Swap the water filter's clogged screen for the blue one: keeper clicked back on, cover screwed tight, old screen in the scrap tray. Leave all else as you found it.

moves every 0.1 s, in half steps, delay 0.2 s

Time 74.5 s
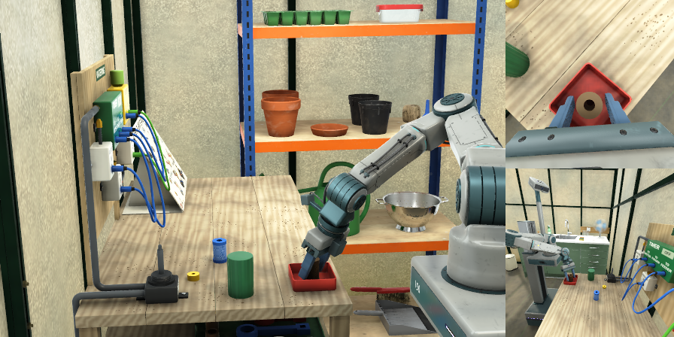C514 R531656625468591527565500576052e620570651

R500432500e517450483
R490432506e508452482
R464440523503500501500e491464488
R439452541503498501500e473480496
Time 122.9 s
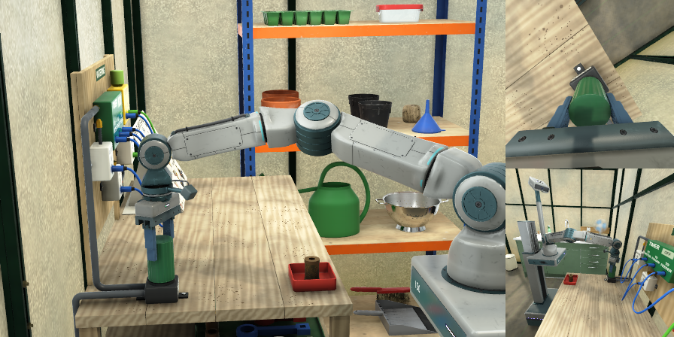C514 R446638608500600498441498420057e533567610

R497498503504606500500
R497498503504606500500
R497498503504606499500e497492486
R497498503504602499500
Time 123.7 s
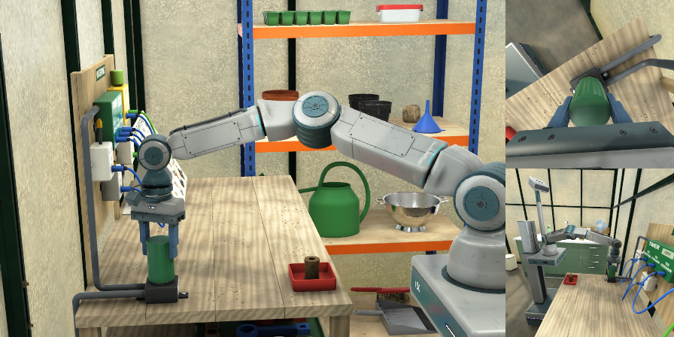C514 R446638608499600499412500548057e532562606

R499498503502538499500e499500496
R499498503502528499500
R499498503502518499500
R500500500500500500500
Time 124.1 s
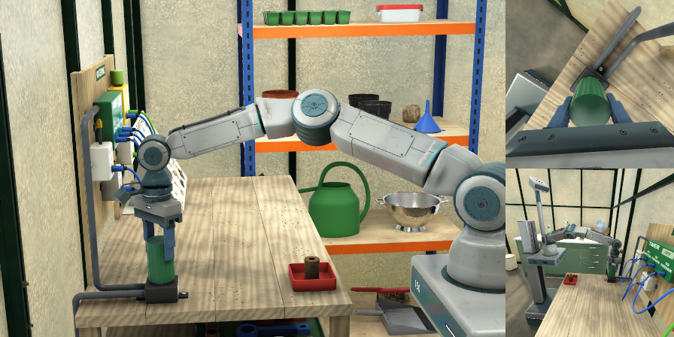C514 R446638608500600499430500571057e532561605

hold
hold
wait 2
R500500500500500500523
hold
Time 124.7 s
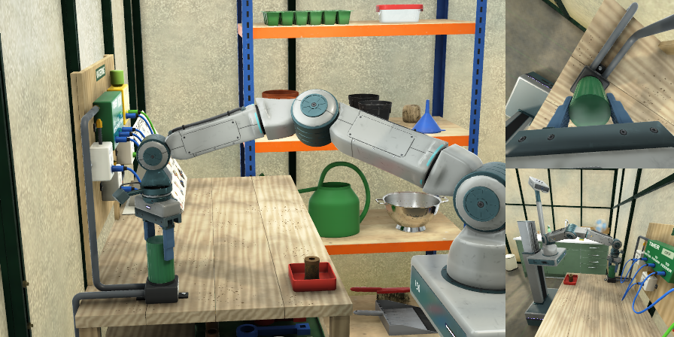C514 R446638608500600499432500573057e532561605

hold
hold
hold
R500484500
R500462500
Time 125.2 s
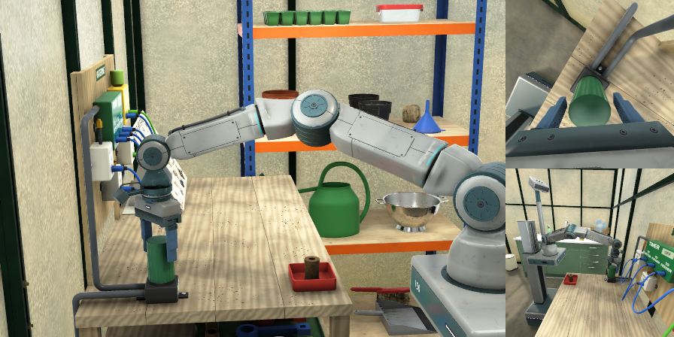C514 R446638608500600499432500573080e532561605

R500440500501498502500
R502432499501494502500
R507434497502486506500
R517442495504476509500e539448517
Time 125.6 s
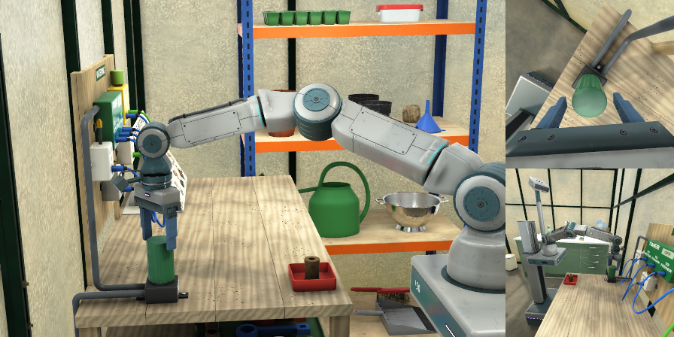C514 R446630608499600500431500572080e533558604

R531452492506470510500e553440526
R543462489506468510500
R550472485506466510500
R554480483507466512510
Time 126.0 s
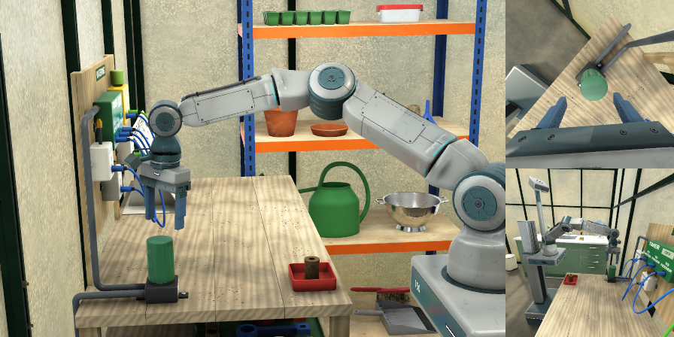C514 R451618606491600503418491557080e543544608

R555486482509466512500
R556490484508468510500
R554492483508470510500e560458511
R548496485507472508500
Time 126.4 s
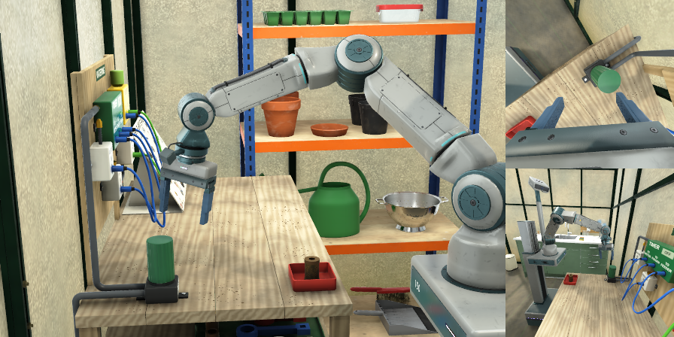C514 R463614603482598505408481535090e557531611

R535498490507480506500
R516500496
R504500499500498500500
hold
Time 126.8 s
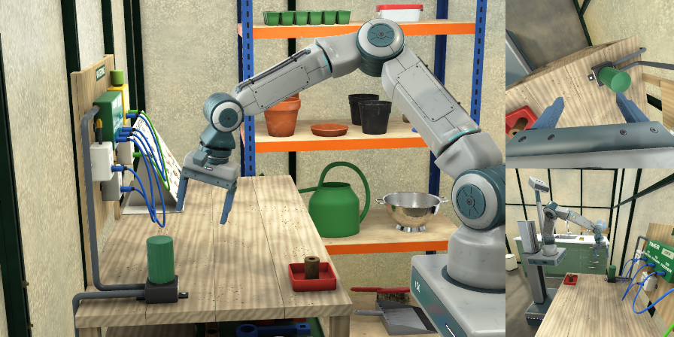C514 R470614601476597507405475520090e566526611

R500500500
hold
hold
hold
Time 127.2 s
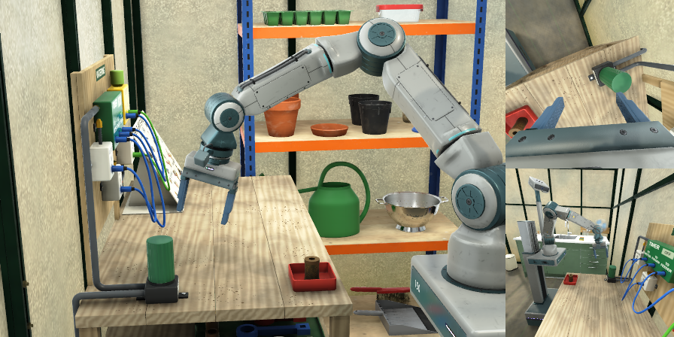C514 R470614601476597507405475520090e566526612

hold
hold
hold
hold
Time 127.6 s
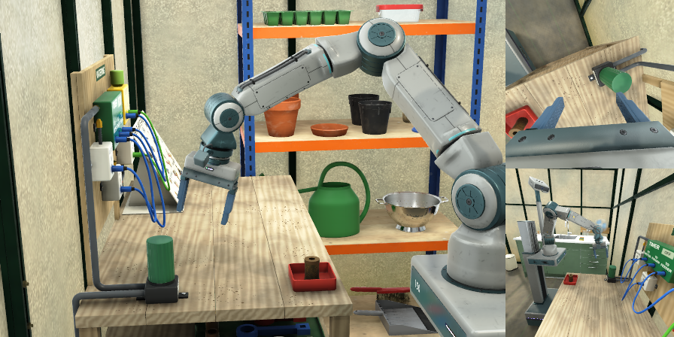C514 R470614601476597507405476520090e565526612

hold
hold
hold
hold
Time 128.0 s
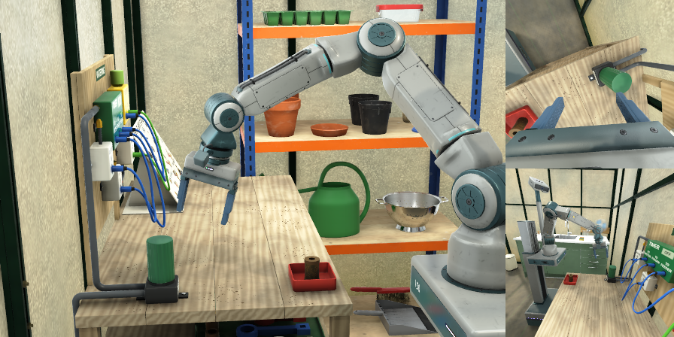C514 R470614601476597507405476520090e565526612

done
